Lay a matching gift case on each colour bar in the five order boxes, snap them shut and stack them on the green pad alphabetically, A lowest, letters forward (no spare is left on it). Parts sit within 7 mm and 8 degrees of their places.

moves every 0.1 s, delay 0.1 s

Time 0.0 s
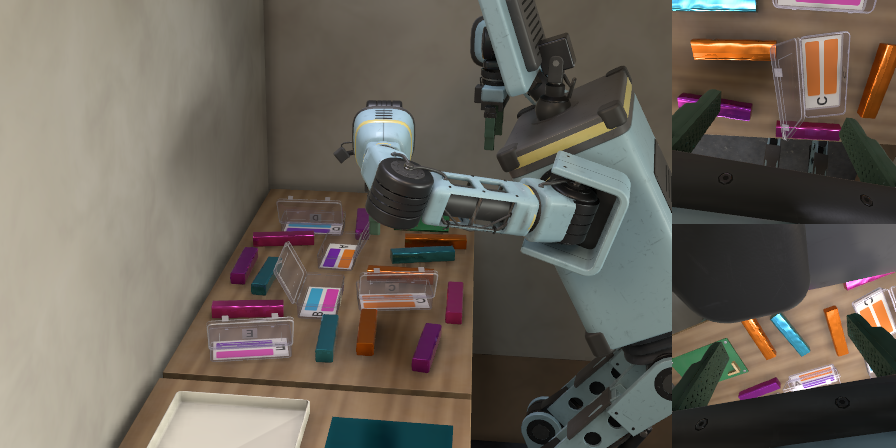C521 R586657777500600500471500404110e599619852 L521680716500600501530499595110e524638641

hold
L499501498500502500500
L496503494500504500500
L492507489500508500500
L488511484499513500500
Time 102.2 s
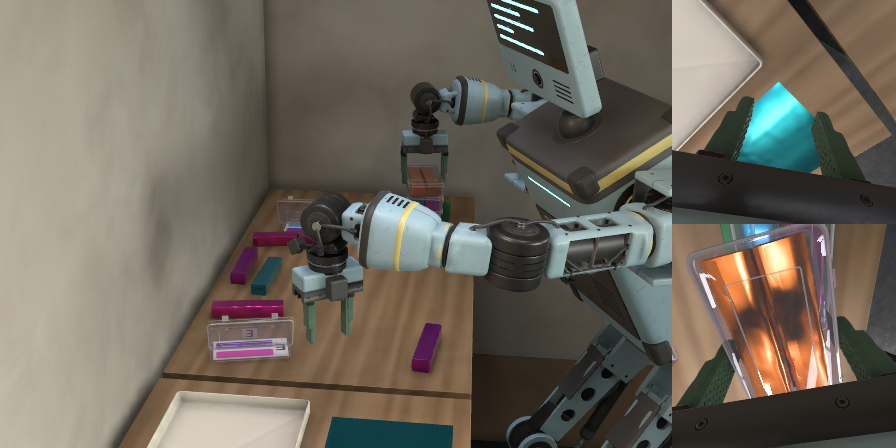C521 R555705851500600499600500500087e631657848 L494697626500600500590500543054e568651608

R507504533501510500500e503500499
R505507523501506500500
R503509514500503500500
R501509507
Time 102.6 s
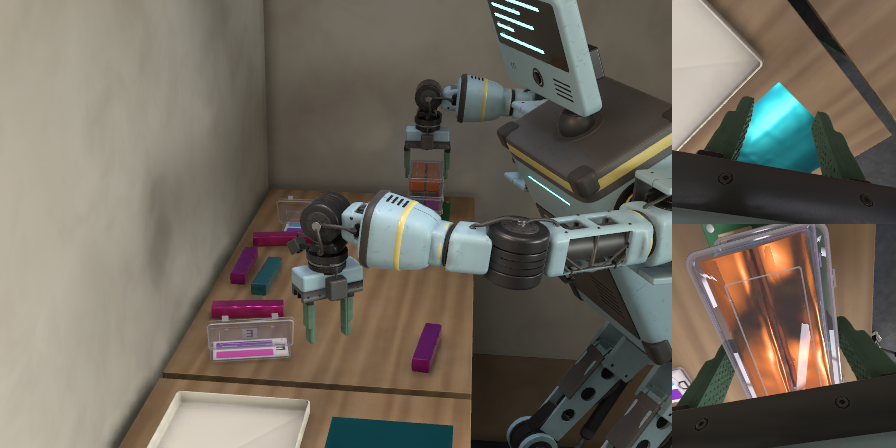C521 R557707863500600500599500488087e633657848 L494697626500600500590500543054e568651608

R501508502
hold
hold
hold
R500501500500500500515
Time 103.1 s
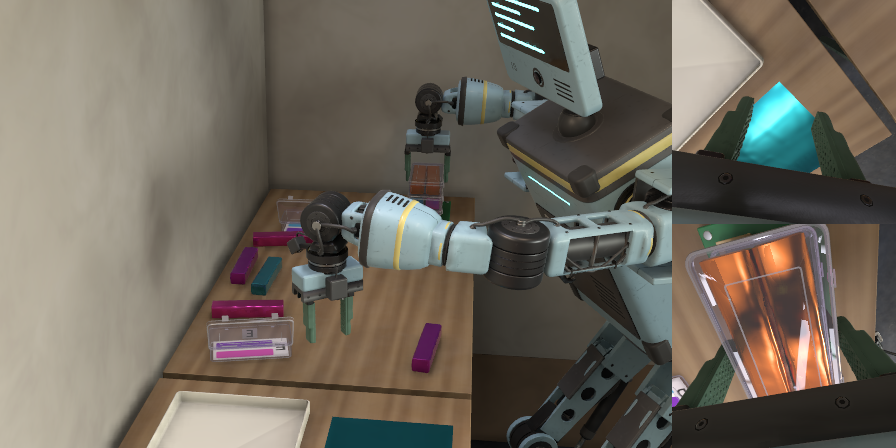C521 R558709865500600500599500487087e633658848 L494697626500600500590500543054e568651608

hold
R499501500
hold
R500499500
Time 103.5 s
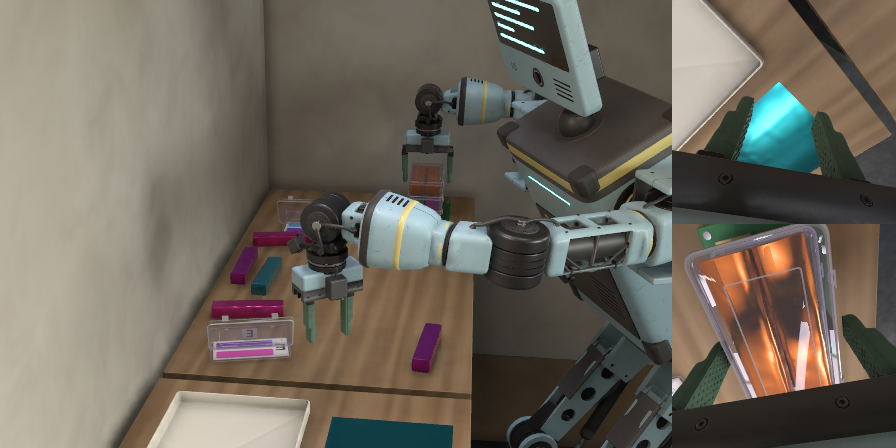C521 R558710865500600500599500487102e633658848 L494697626500600500590500543054e568651608

R500493500
R500485500500499500500
R500471498500496500500
R499461493500491500500e499484500
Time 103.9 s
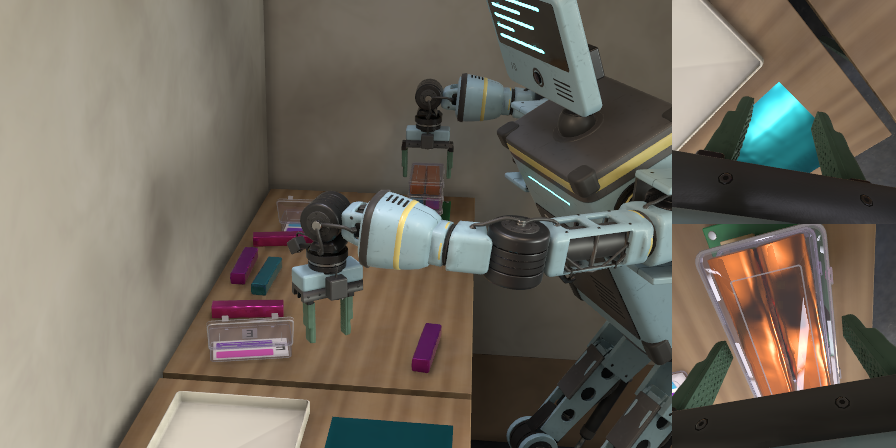C521 R558705865500600500599500489102e633657848 L494697626500600500590500543054e568651608

R493468476500486500500e495483501
R488481459500483500500e493481501
R484492451500481500500
R483497450500480500460
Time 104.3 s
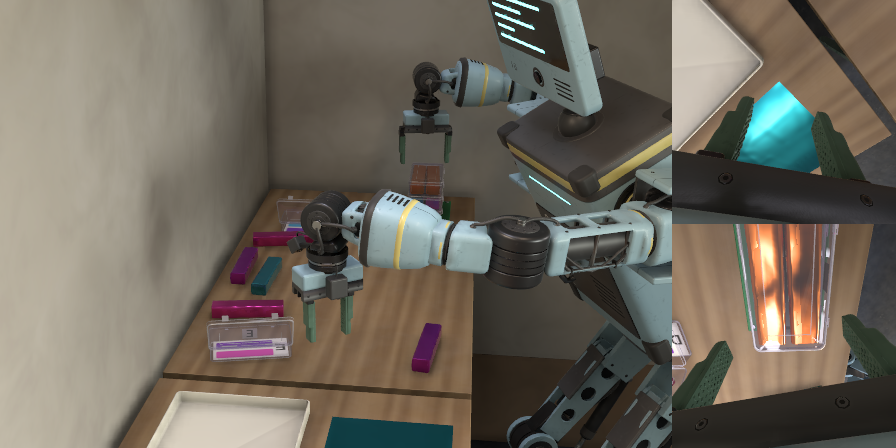C521 R554693853500600500599500510102e631650848 L494697626500600500590500543054e568651608

R484499451500480500460
R485500453500481500460e477504505
R485500454499481500469
R484499456499480500500
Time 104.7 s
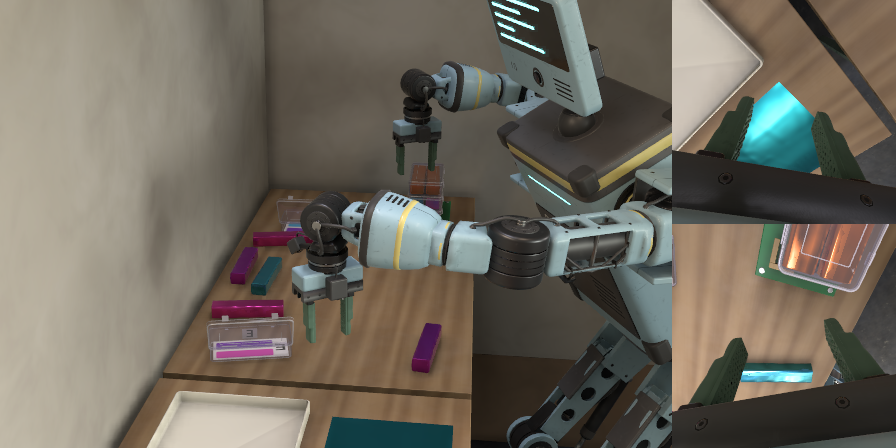C521 R547693832500600501592500539065e623649850 L494697626500600499590500543054e568651608

R485500457500480500500
R486500458500481500500
R487500458499481500500
R488500459499480500500
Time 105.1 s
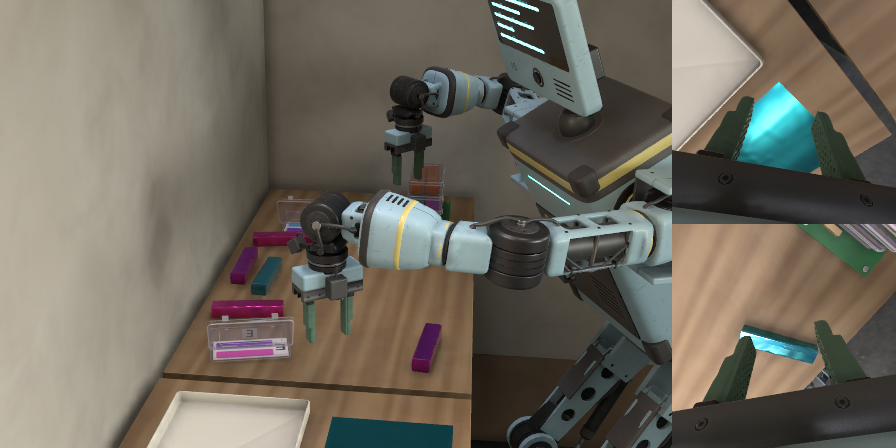C521 R541693813500600500577500564055e609649852 L494697626500600499590500543054e568651608

R489500459500480500500
R491500459500481500500
R493501459500481500500
R494500459499480500500
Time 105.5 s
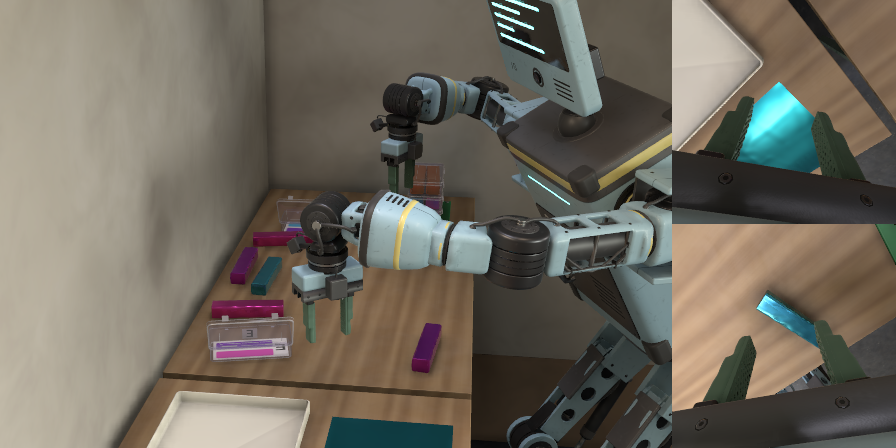C521 R537693795500600500555500584055e592651850 L494697626500600499590500543054e568651608

R496500459499480500500
R497500459500481500500
R499500459500481500500e458506480
R500500459500481500500e460503478
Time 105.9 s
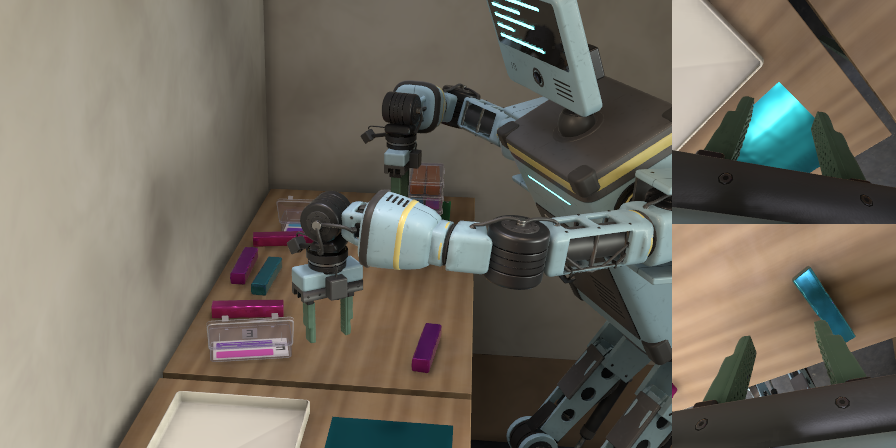C521 R535693780500600500531500595055e574655844 L494697626500600499590500543054e568651608

R502500459500480500500
R503500459500480500500
R504500459499481500500
R505500459499481500500
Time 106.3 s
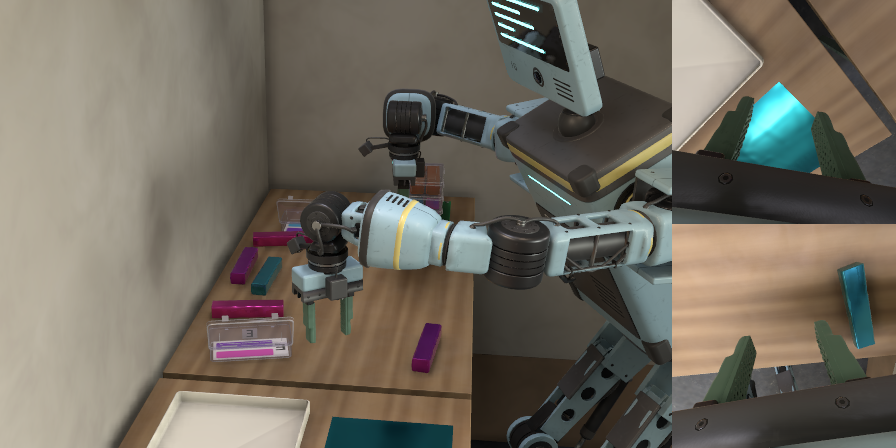C521 R536693760500600501498499600055e556656834 L494697626500600499590500543054e568651608

R507500459500481500500e467502466
R507500459500480500500e469500463
R507500459500480500500e472496462
R507501458500481499500e475490462
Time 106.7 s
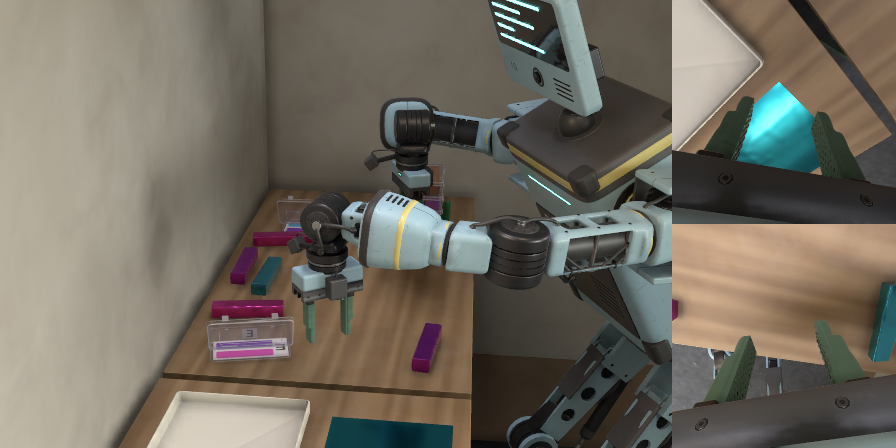C521 R538693742500600500469500595055e541657819 L494697626500600499590500543054e568651608

R507501457500481500500e477491459
R507502457499481500500
R507505456499480500500
R506507456500481500500e485497456
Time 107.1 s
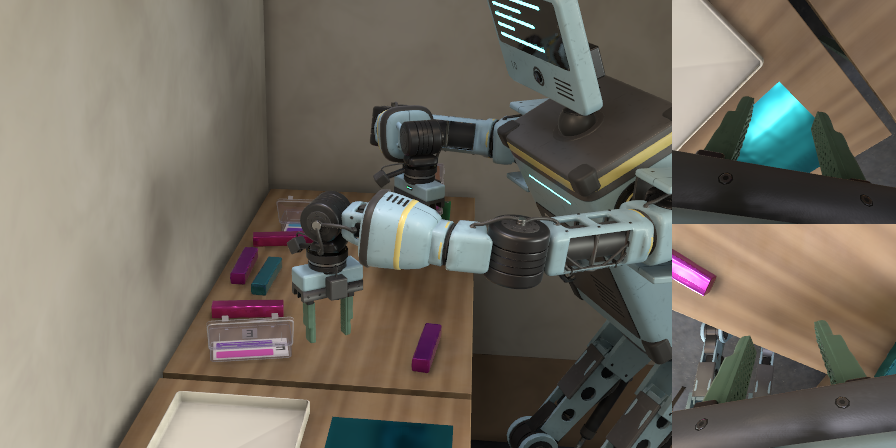C521 R541694723500600500443500582055e531655800 L494697626500600499590500543054e568650609

R505510455500481500500e489490455
R505512455500481500500e491496457
R504517455499480500500e494507456
R502524456499480500500e497513457
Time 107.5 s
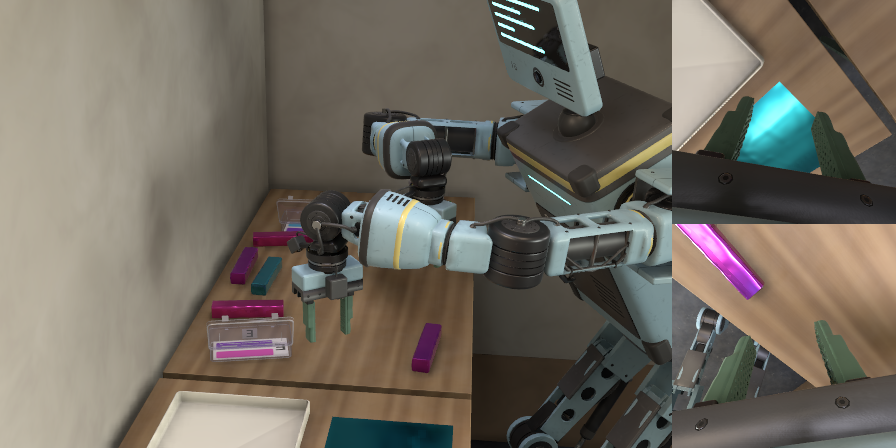C521 R544699704500600501422500562055e525653780 L494697626500600499590500543054e568650608

R499529458499481500500
R498535460500481500500
R498535465500483500500
R498530470499486500500
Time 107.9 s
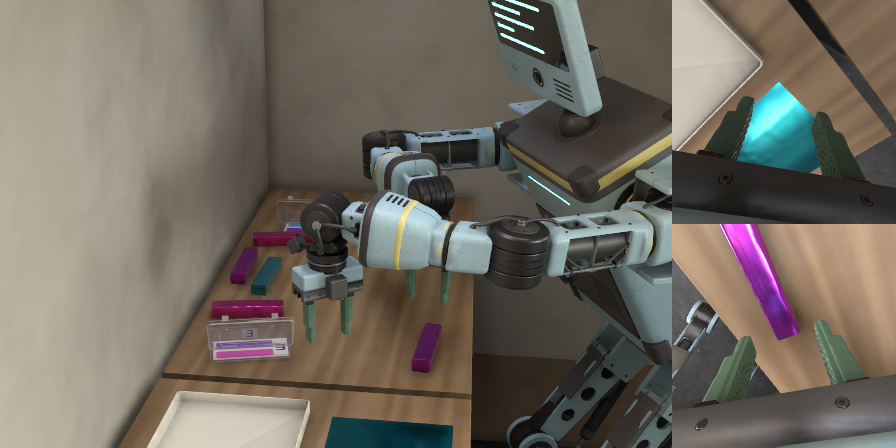C521 R543712685500600501407500537055e525660762 L494697626500600499590500543054e568651608

R498522480499491500500
R498514488499495501500
R499506494500498501500
R500502498500499500500
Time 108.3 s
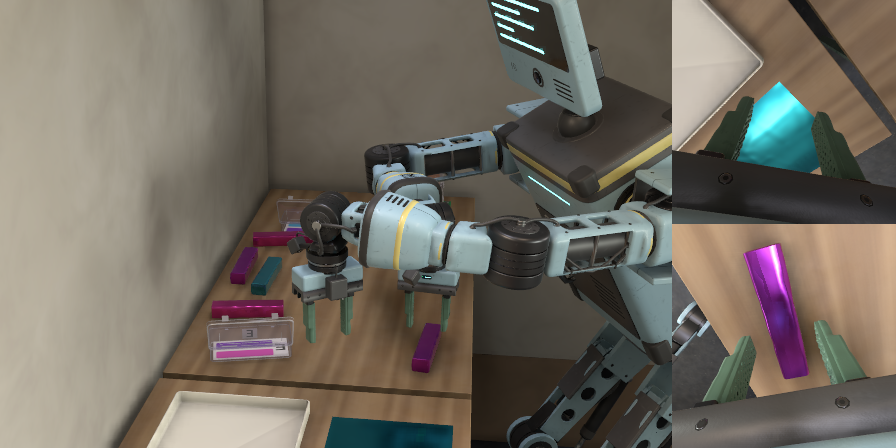C521 R543720678500600500403500525055e526665753 L494697626500600499590500543054e568651608

hold
hold
R501505502
R502511503
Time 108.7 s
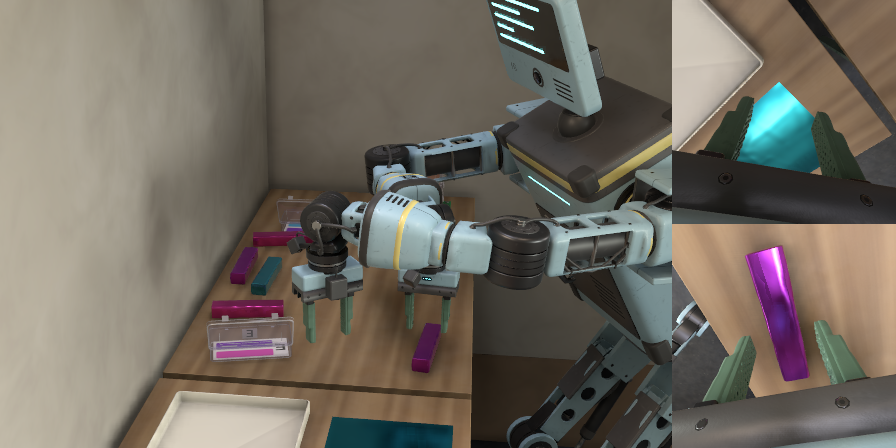C521 R543720677500600500403500525055e526665753 L494697626500600500590500543054e568651608

R501516502
R500517501
R500514500
R500509500
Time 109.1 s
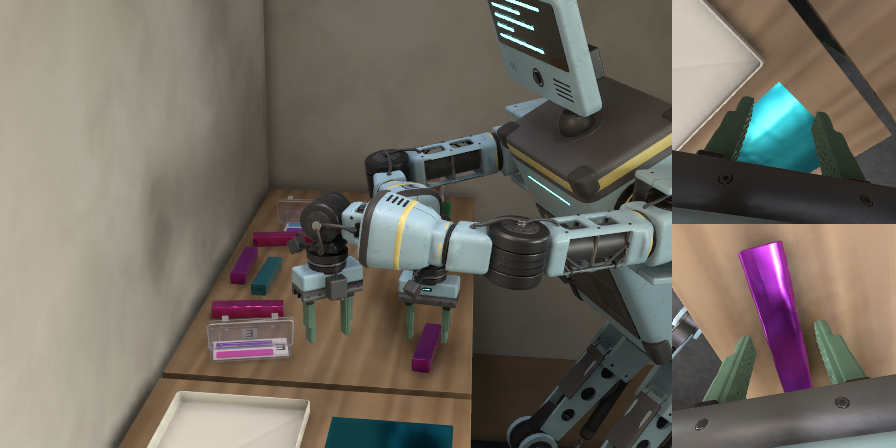C521 R543727678500600500403500525055e527668754 L494697626500600500590500543054e568651608

R500504500
hold
hold
R500500500500500500477
hold
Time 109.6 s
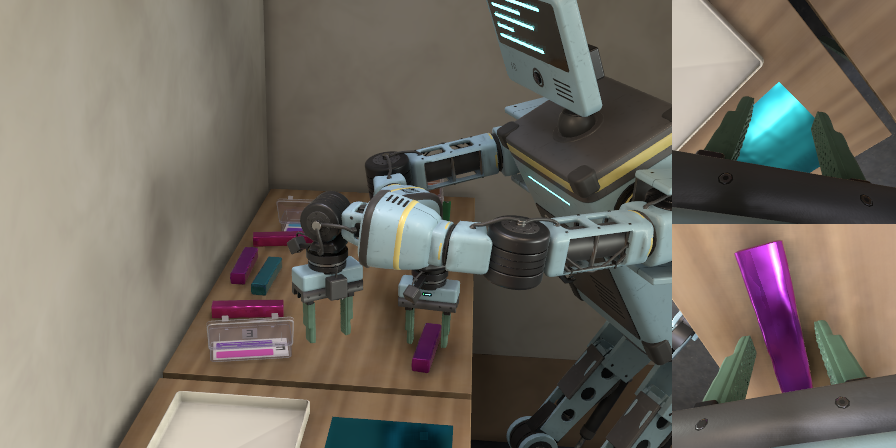C521 R543729678500600500403500525055e527670754 L494697626500600500590500543054e568651608

hold
hold
hold
hold
R500493501
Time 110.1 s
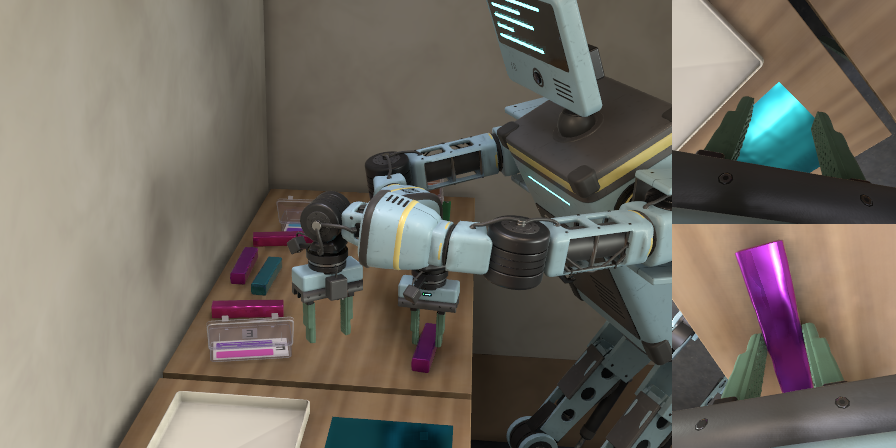C521 R543729678500600500403500525035e527670754 L494697626500600500590500543054e568651608

R499485503500501500500
R495474511500504500500
R491465521500507500500
R487458528500509500500
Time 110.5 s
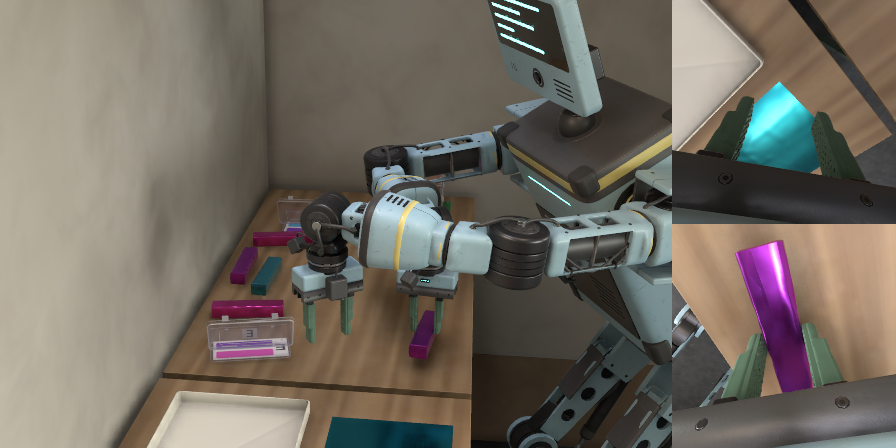C521 R542721682500600500404500529035e526667756 L494697626500600500590500543054e568651608

R486457532500510500500
R485460536500511500500
R483465539500512500500e501479540
R481471544500513499500
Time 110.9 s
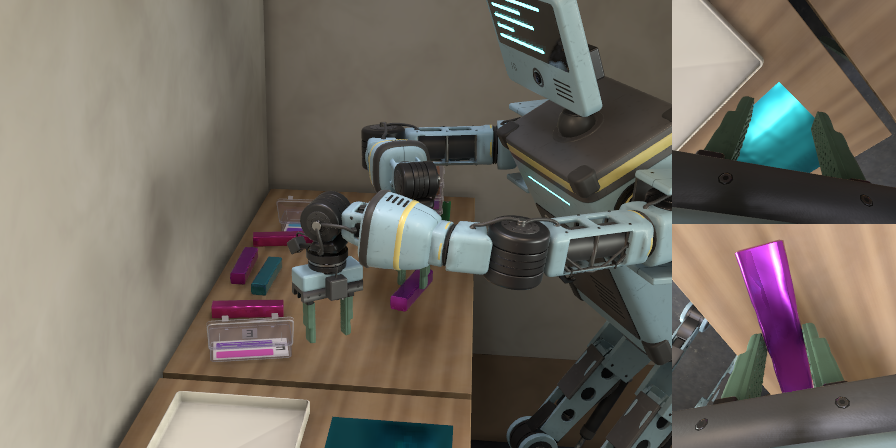C521 R535703696500600500410500543035e524658770 L494697626500600500590500543054e568651608

R480478548500513499500
R479486550500513500500
R478489550501513500500
R478493551501514500500
